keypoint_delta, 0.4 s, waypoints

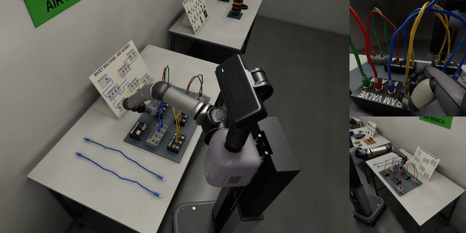R -50 1057 964, 43 67 61, 83 -3 -55, 2, tips 16 29 90, 15 50 92, 6 36 54, -8 34 49. Base. Camera 1118, 3 76 65, 100 -4 0

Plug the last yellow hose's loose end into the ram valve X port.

R491510507523500485513500487t503524482i506474478m500501498r500502498 B500500500
